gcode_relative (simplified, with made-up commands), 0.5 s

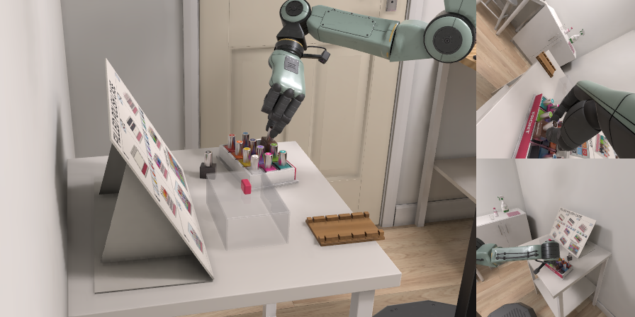R 474 -127 93, 38 1 -92, 10 99 5, 4, tips 19 39 148, 21 71 150, 8 54 76, -14 51 67. Base. Camera 865 1152 632, -22 -88 -42, -97 23 2

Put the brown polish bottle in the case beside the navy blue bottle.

G91 G1 X11.7 Y-6.3 Z-17.0 A4.8 B9.8 C0.4 S0.5
